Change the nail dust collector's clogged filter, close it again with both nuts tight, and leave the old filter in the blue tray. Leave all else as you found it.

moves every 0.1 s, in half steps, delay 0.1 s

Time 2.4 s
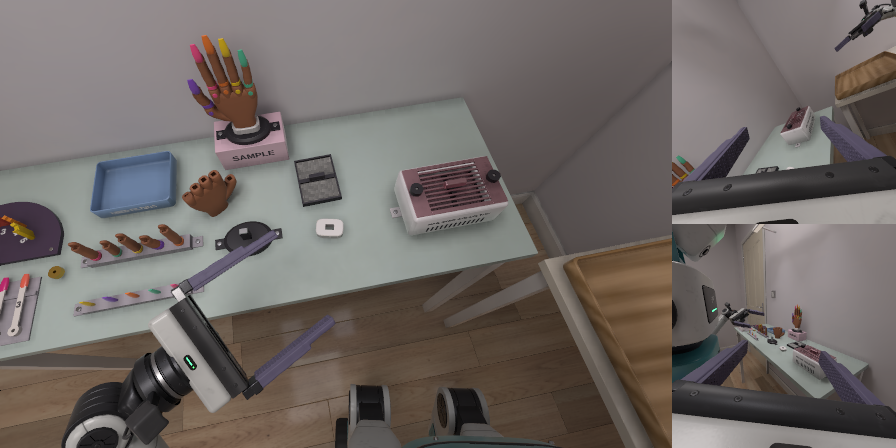C565 R624597261409507541542512590128e668619164 L489607278579507561553542427128e464650187

hold
B503500506
B509500520
B514500534
B516501537
B511501525
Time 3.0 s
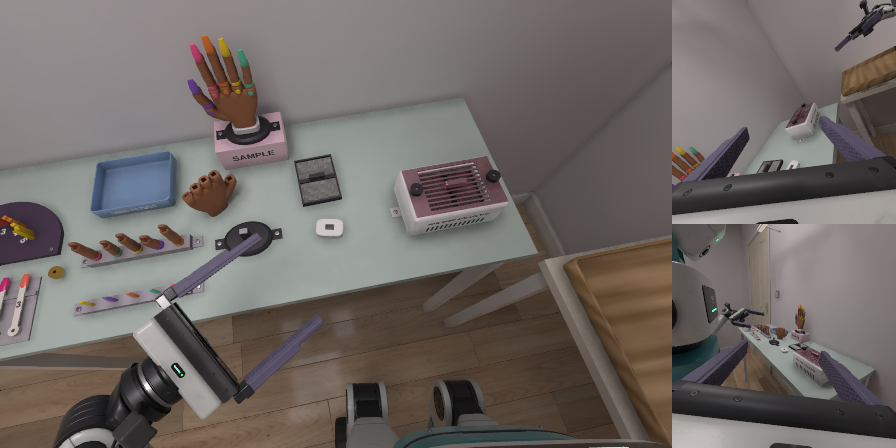C565 R619597270407507535535512593128e670619174 L483607277574507567559542431128e465650185

hold
hold
hold
hold
hold
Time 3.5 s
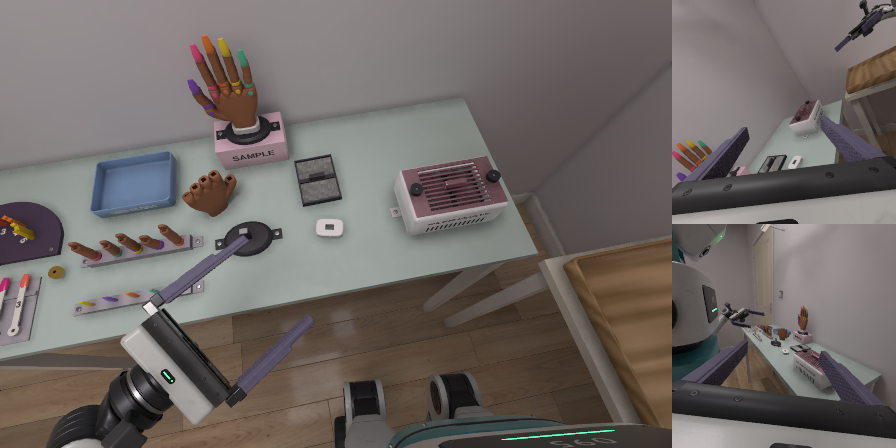C565 R616597274406507532533512594128e670619182 L481607277572507569560542432128e465650184

hold
R479504520 L494516536495490505500
R456508541502500502500 L487534573490478508500
R438512558503502505500 L483540593491472514500
R427514567503502505500 L476540597496470519500e492506533
R422512570503502505500 L466536605504466530500e498510543
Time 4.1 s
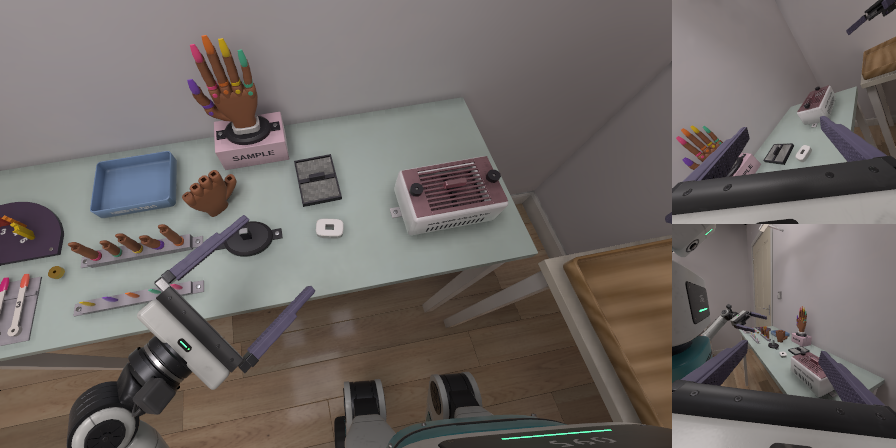C565 R608599282406505532533512594128e673619188 L479612290562515577566543438128e463651187

R422514572503504505500 L458530613511464540500e503512548
R421514574505504507500 L453514614523466550500
R422514572 L452496610533470563500
R429514570495502503500 L462480596538476568500
R436516565489504502500 L474466580539482571500
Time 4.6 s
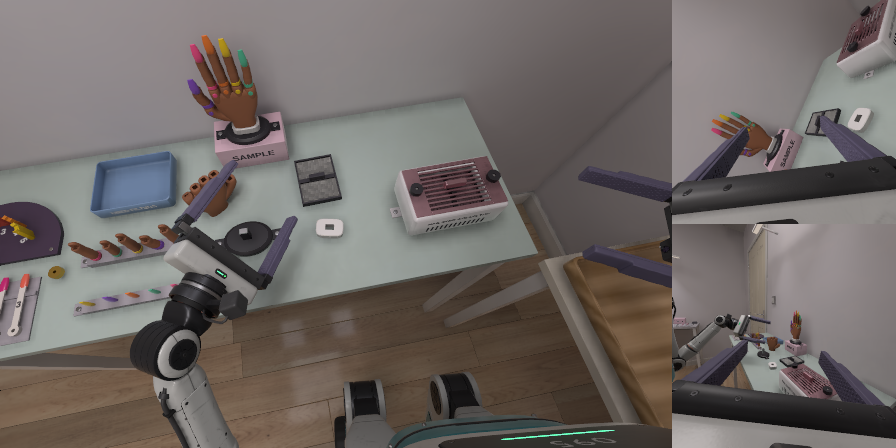C565 R586603302406499533533511594128e680616211 L468618320529518594556576468128e464653201

R440516564478504499500e490496588 L485458564537488570500
R444518565463504493500e483496591 L496454552537492570500
R449518562451506491460e481486590 L506454546537496570500
R458518556441510489460 L517454541536498574500
R470518549433512487460 L525452534538500576460
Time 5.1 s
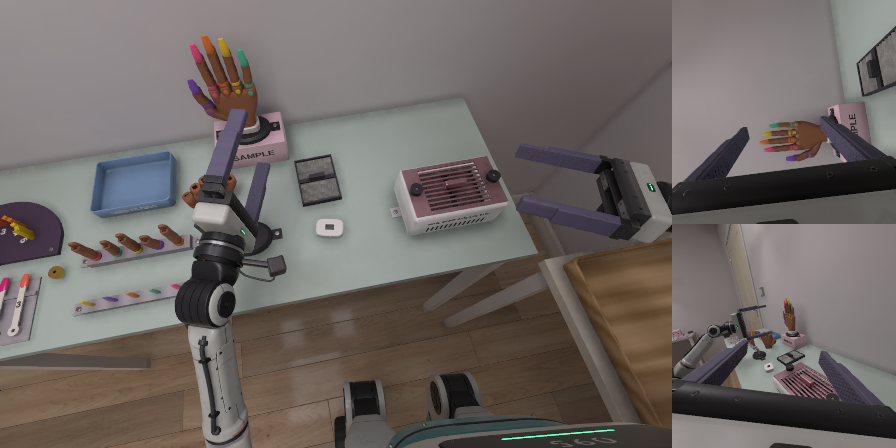C565 R570607319407510534536534587128e677614237 L466606338515494599496600506128e460652209

R483516539429518486500 L537454527539502581460
R490516533428522484500 L544460522540504585460
R498514526430526482460 L549470517540506587500
R503512521430530482460 L554478514539508589500
R509510516433536481460 L555488509537508589460
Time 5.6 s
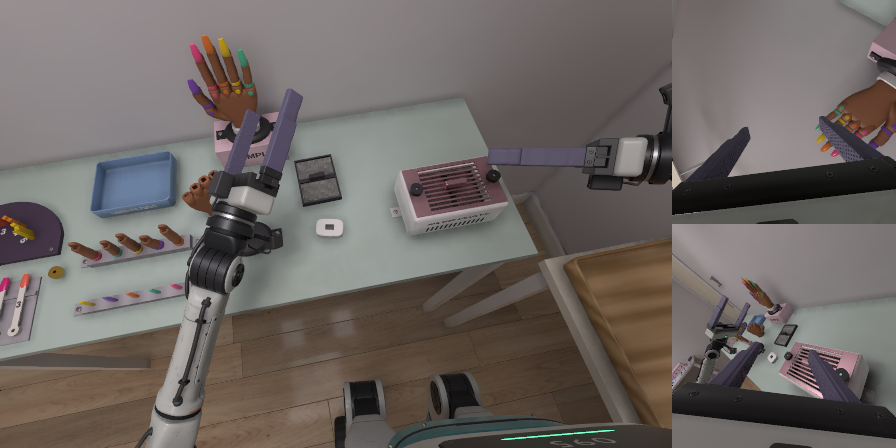C565 R565612330416544532554573542088e673601256 L477595345531473591430559541113e436635215

R511510513437540479462 L552500506538508587460
R514510509439544480500 L549512503538510587466
R514510509441546478500 L545522502537512589500
R517508508446550475500 L537532498535514590500
R517508508450552474500 L529540498533514588500
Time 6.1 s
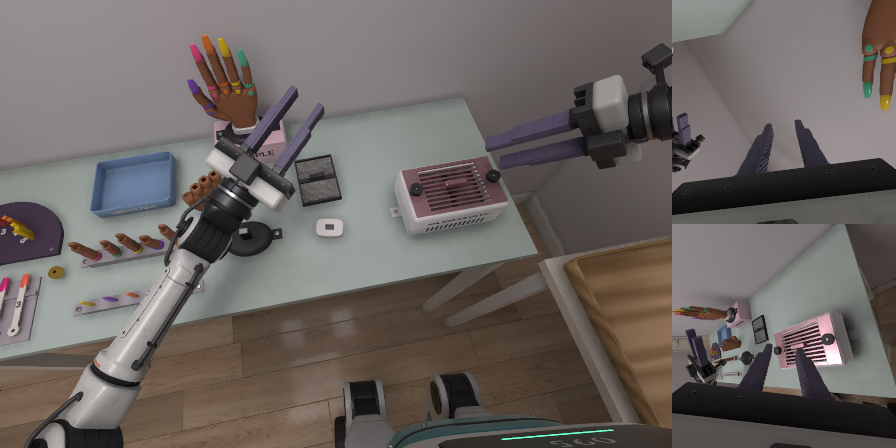C565 R569615333438575523570566473042e663590271 L491596347560479577421471554039e421610226

R519508508455556473500 L519548496533516588500
R519508508459558472500 L511554496533520590500
R519508508464560471500 L498558498531522589500
R519510506466562470500 L488560497529522589500
R519512506473564467500 L479558495527526590500
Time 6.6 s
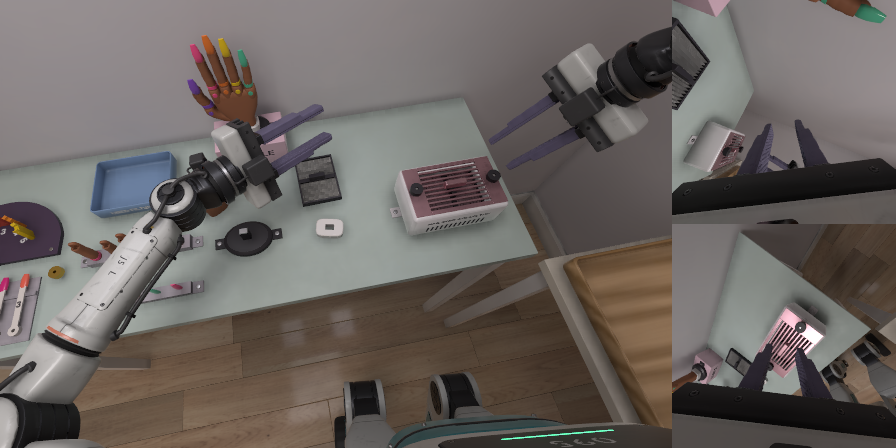C565 R574617335469594512551527418042e649579282 L495609346576514563483410540039e419594233

R519516506477562466500 L468552495522528591500
R515526506484550472500 L461546493519528588500
R509536504492536482500 L456538494517528588500
R505526503498518489500 L454524494515528588500
R502510500499506496500 L457510492513526585500
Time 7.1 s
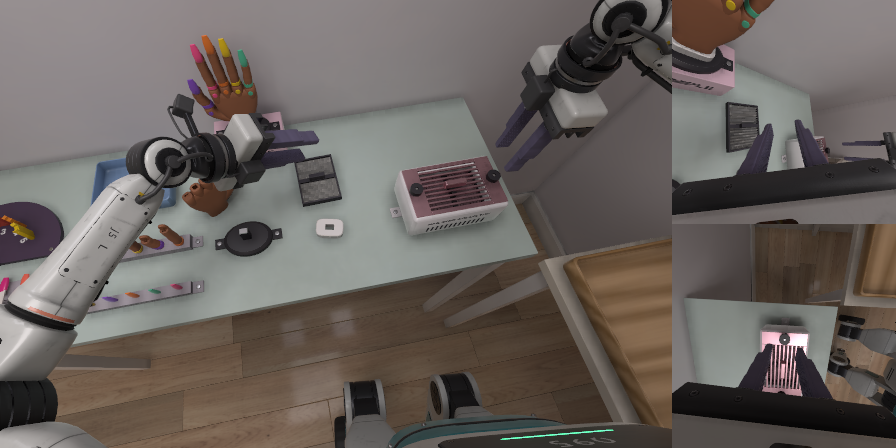C565 R578623337498600501506501400042e634574288 L486623345559561553565425513039e420583238

L461496493511522578500
L466482494510518572500
L478474497509514561500
L486470497509510551500
L492480498505506530500
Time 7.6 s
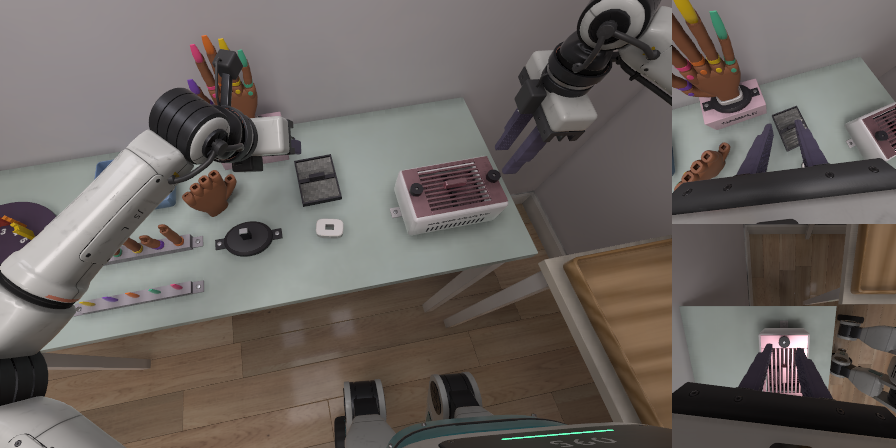C565 R579624337500600500504500400042e633574289 L476620343517583554599486490039e423574245

hold
hold
L502500500500500500500
hold
R500502500500500500496
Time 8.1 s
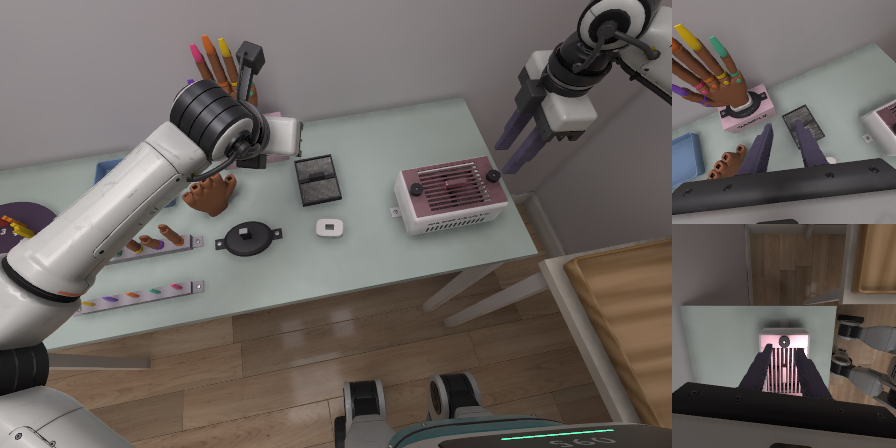C565 R578624337500600500504500400042e633574289 L475618343507583556599500487039e425571246

R502518500
R502538500
R504550501
R502552500500502502500
R500546498
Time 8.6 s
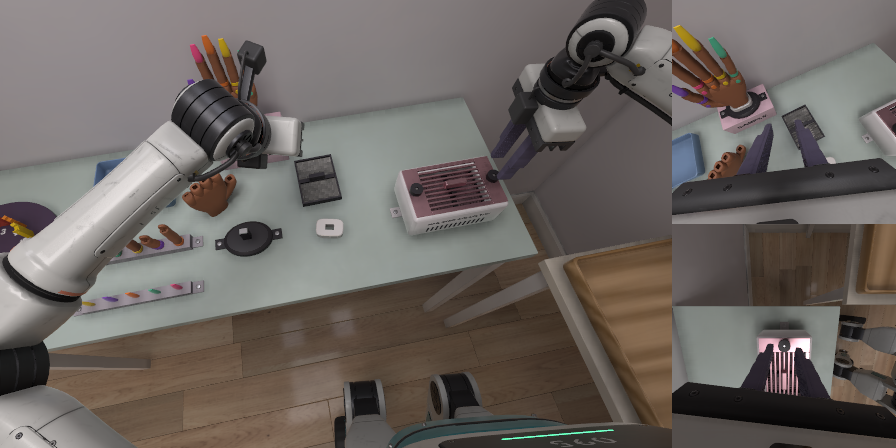C565 R579631337500600500504500400038e634578288 L475617343507583556599500487039e425571246

R500536498
R500520500
hold
hold
R500500500500500500462
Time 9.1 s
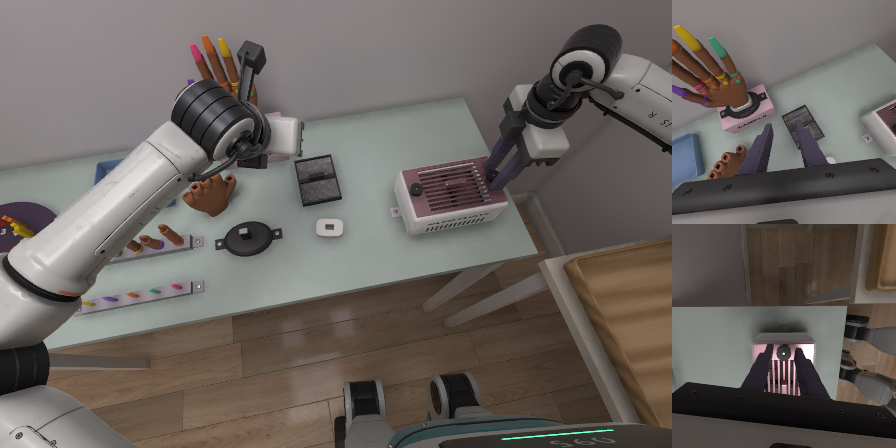C565 R579639337500600500503500400038e636582288 L475618343507583556599500487039e425571246

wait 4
R500500500
hold
hold
R500500500500450500500
R500500500500400500500
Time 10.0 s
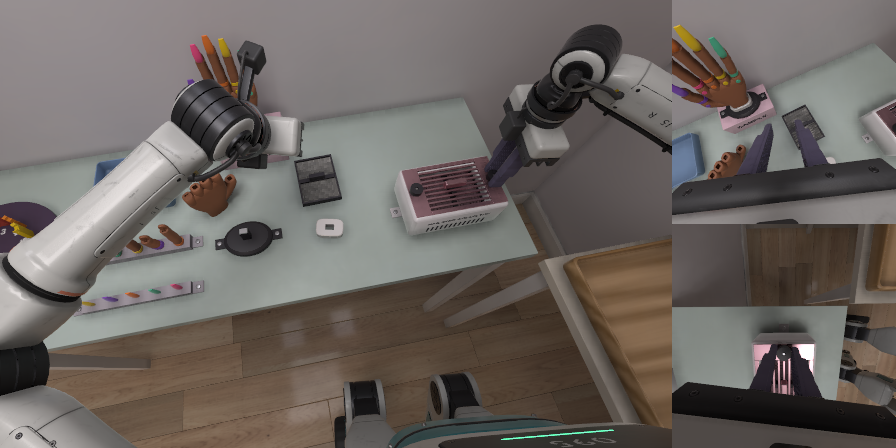C565 R579639337500600500503500400025e636582288 L475618343507583556599500487039e425571246

R500500500500384500500
R500500500502384500500
R500500500502382500500
R500500500500382500500
R500500500500382500500
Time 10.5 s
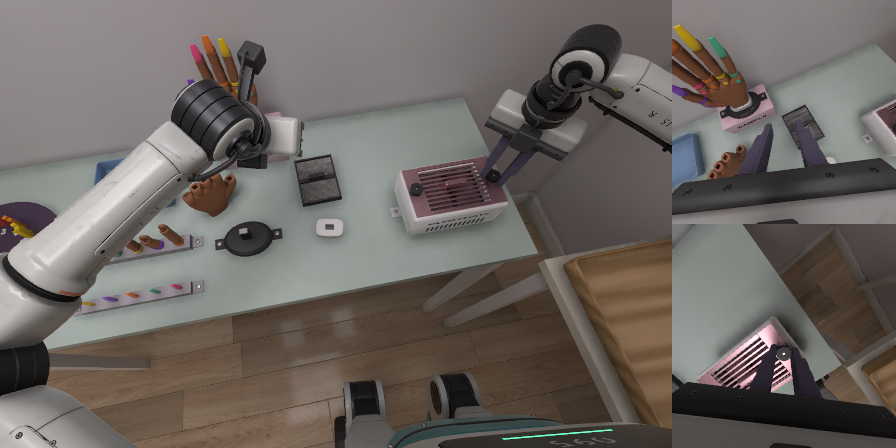C565 R579639337500600500588500452025e635581288 L475618343507583556599500487039e425571246

R500500500500382500500
R500500500500382500500
R500500500500384500500
R502500500500384500500
R502500500502382500500
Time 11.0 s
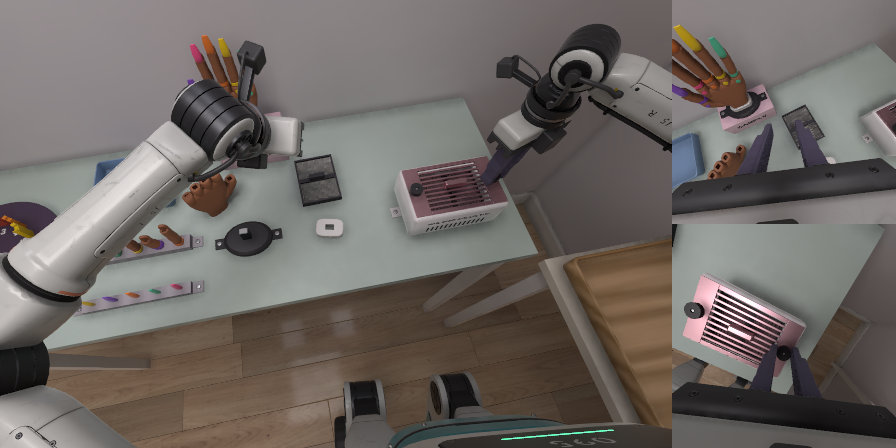C565 R579639337500600500582500558025e635581288 L475618343507583556599500487039e425571246

R502498500502382500500
R502498500500382500500 L500500500
R502498500500382500500
R502498500500382500500
R502498500500384500500
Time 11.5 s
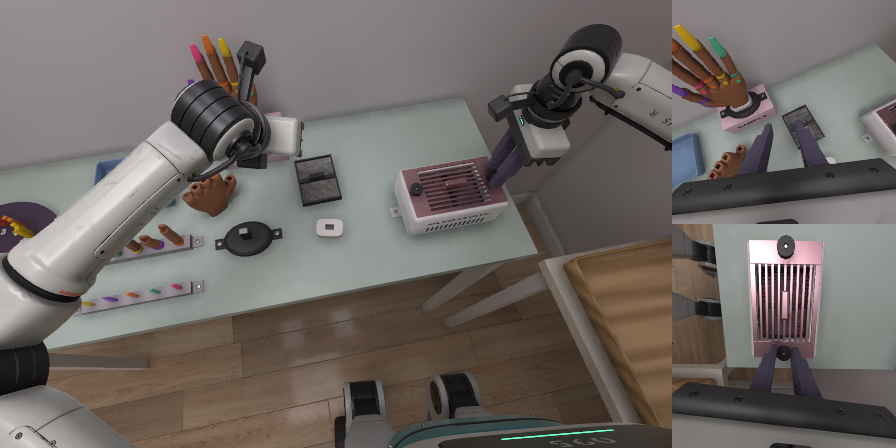C565 R579639337499600500484500599025e636581288 L475618343507583556599500487039e425571246

R502498500502384500500
R502498500502382500500
R502498500502382500500
R502498500502382500500
R502498500500390500511
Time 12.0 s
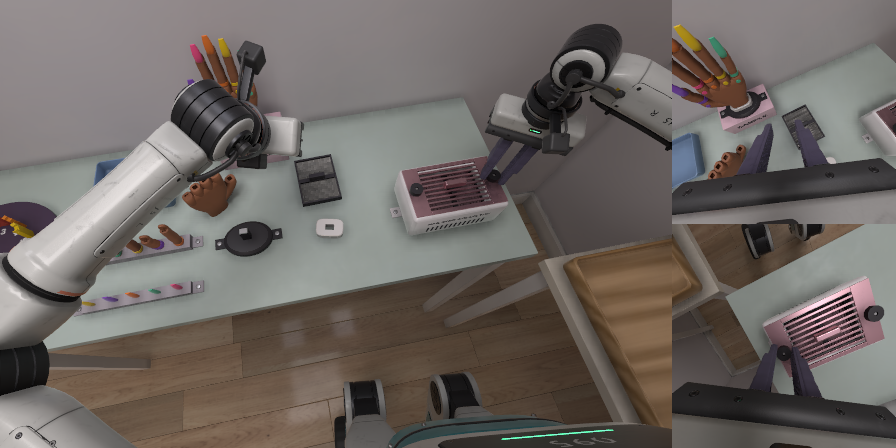C565 R579639337500600500404500528025e636580288 L475618343507583556599500487039e425571246

R502498500500432500500
hold
R500500500
R498500500500508500500
R498502500500550500500
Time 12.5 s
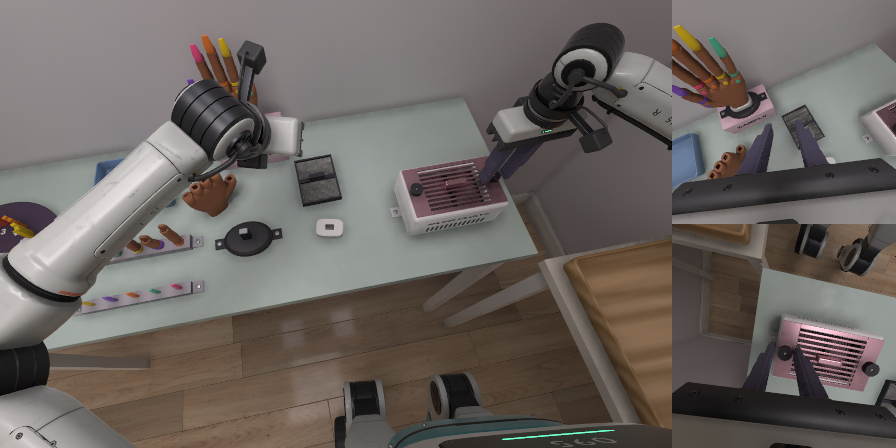C565 R579639337500600500403500477036e636580288 L475618343507583556599500487039e425571246

R498500500500594500500
R500500500500614500500
R500500500500616500500
R500500500500616500500
R500500500500618500500
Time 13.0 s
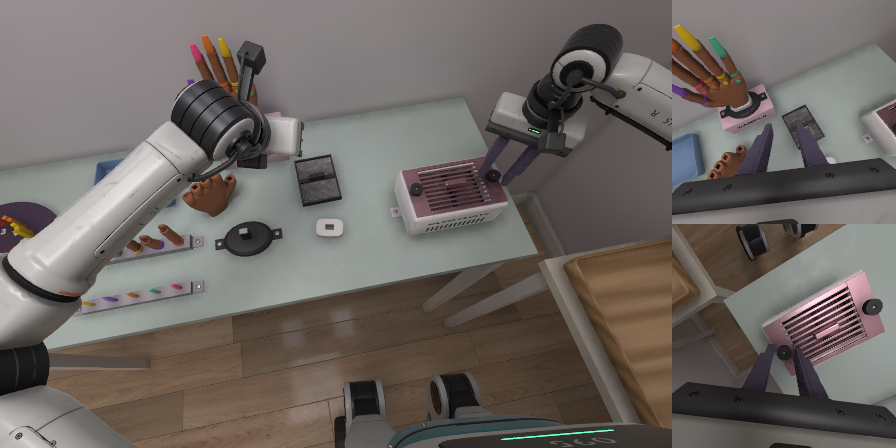C565 R579639337500600500416500554036e636581288 L475618343507583556599500487039e425571246

R500500500500618500500
R500500500500618502500
R500500500500618502500
R500500500500618500500
R500500500500616500500e502496500
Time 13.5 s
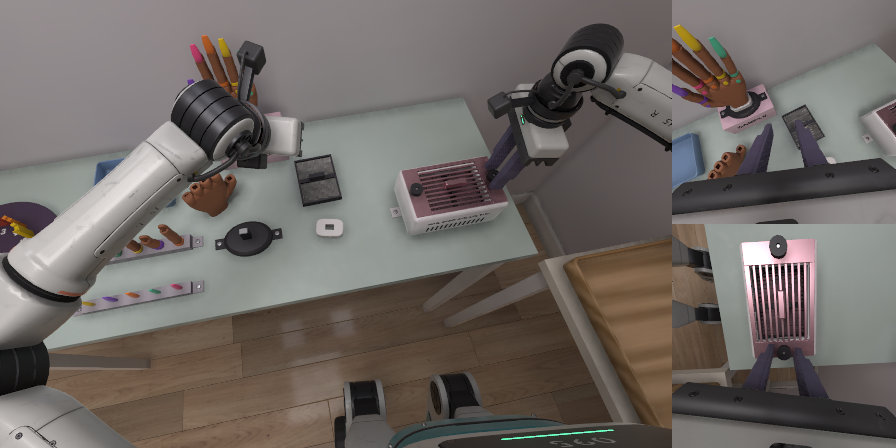C565 R579639337499600500513500599036e636581288 L475618343507583556599500487039e425571246

R500500500500616500500
R500500500500618500500
R500500500500618500500
R500500500500618500500
R500500500500618500500
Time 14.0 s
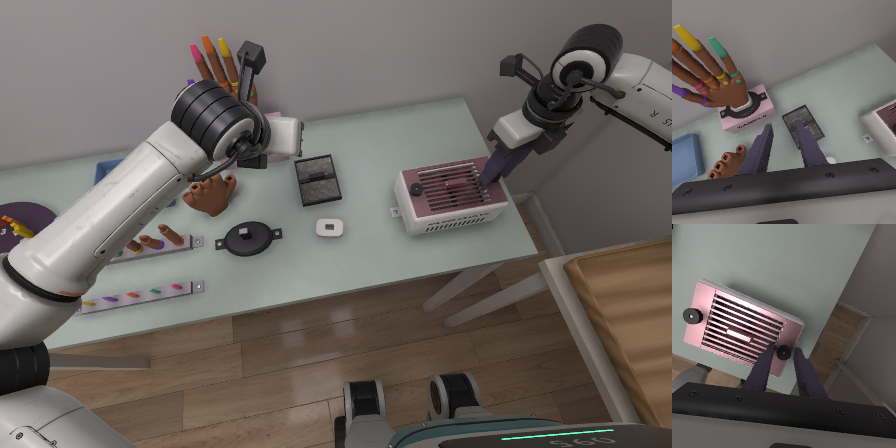C565 R579639337500600500595500532036e636581288 L475618343507583556599500487039e425571246

R500500500500616500500
R500500500500616500500
R500500500500618500500
R500500500500618502500
R500500500500618502500
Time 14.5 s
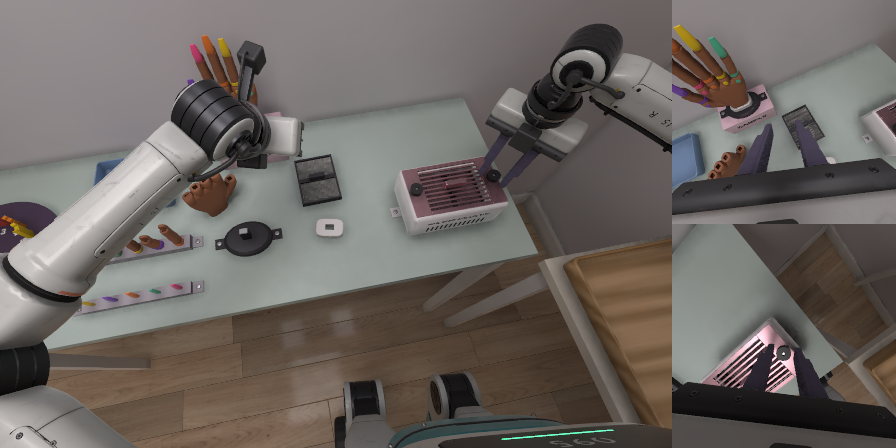C565 R579639337500600500570500429036e635582288 L475618343507583556599500487039e425571246

R500500500500610500464
R500500500498568500500
hold
hold
hold
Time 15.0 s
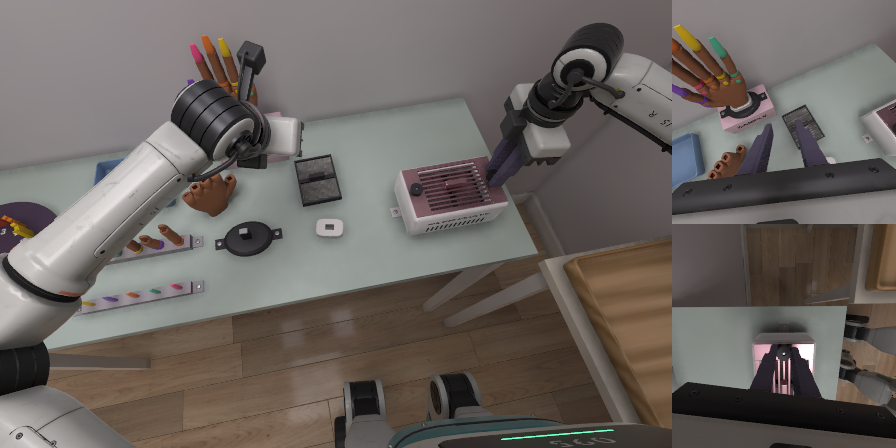C565 R579639337499600500503500400024e635582288 L475618343507583556599500487039e425571246

hold
R500500500500492500500
R500500500500450500500
R500500500502406500500
R500500500502388500500
R500500500500384500500
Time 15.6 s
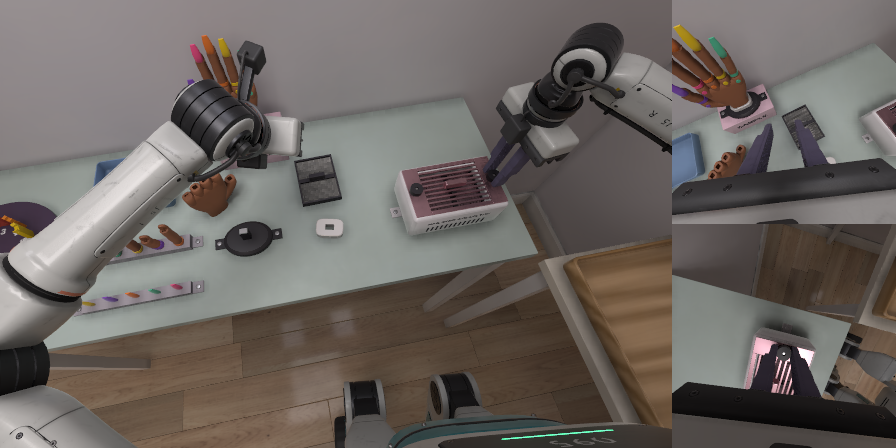C565 R579639337500600500539500408023e635582288 L475618343507583556599500487039e425571246

R500500500500382500500
R500500500502382500500
R500500500502382500500
R500500500500382500500
R500500498500382500500
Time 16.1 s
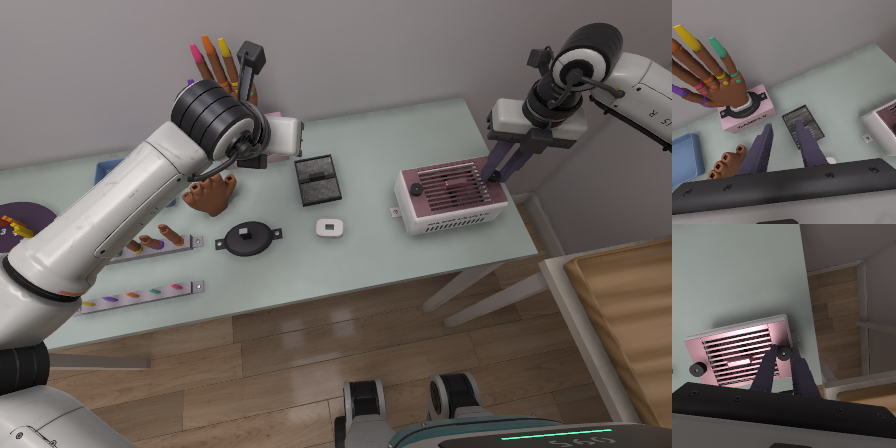C565 R579639337500600500600500495023e635582288 L475618343507583556599500487039e425571246

R500500498500382500500
R502500498500382500500
R502500500500384500500
R502500500500384500500
R502500500500382500500
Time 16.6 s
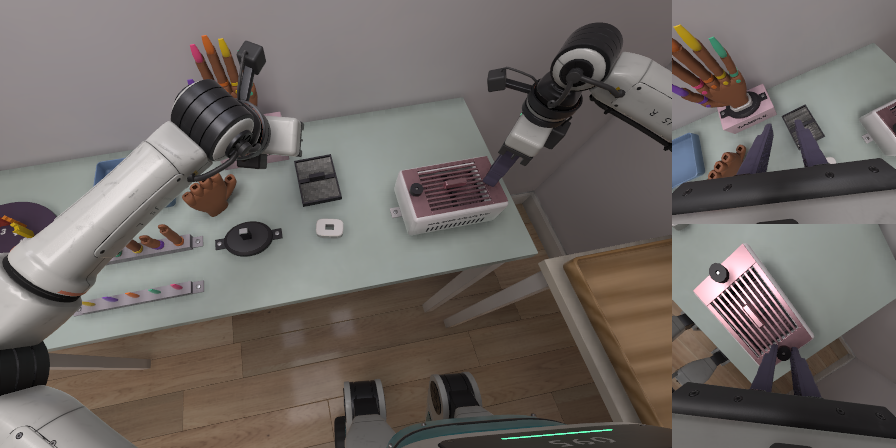C565 R579639337500600500549500587023e635581288 L475618343507583556599500487039e425571246

R502500500502382500500
R502500500502382500500
R502500500502382500500
R502500500502384500500
R502500500502384500500
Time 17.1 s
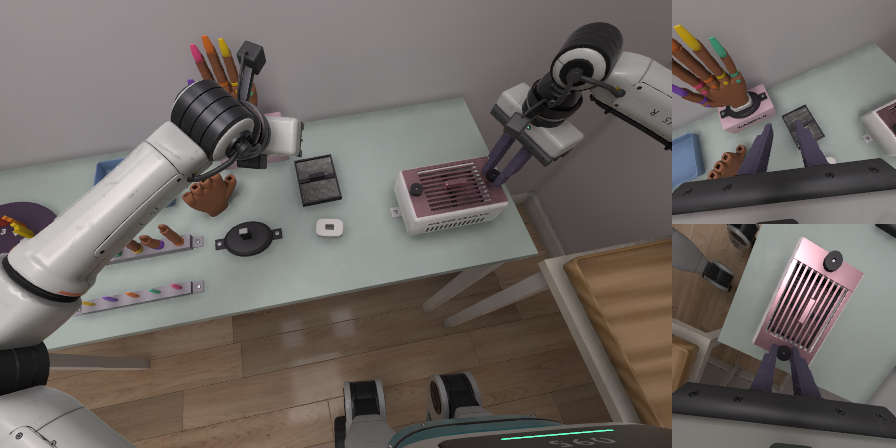C565 R579638337500600500442500582023e635581288 L475618343507583556599500487039e425571246

R502500500502382500500
R502500502502382500500
R502500502500390500513
R502500502500432500500
hold
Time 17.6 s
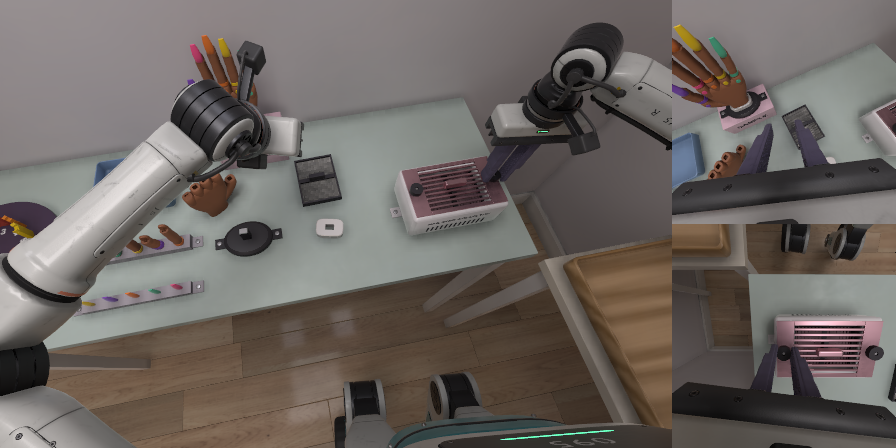C565 R579638337500600500401500486023e635580288 L475617343507583556599500487039e425571246

hold
R498500500500500500500
hold
hold
hold
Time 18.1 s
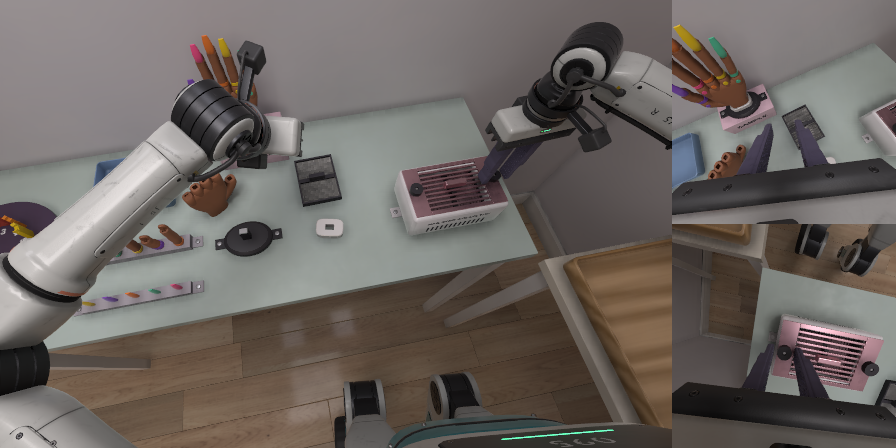C565 R579639337500600500403500476036e635580288 L475618343507583556599500487039e425571246

R500500500500550500500
R500500500500600500500
R500500500500616500500
R500500500500616500500
R500500500500618500500
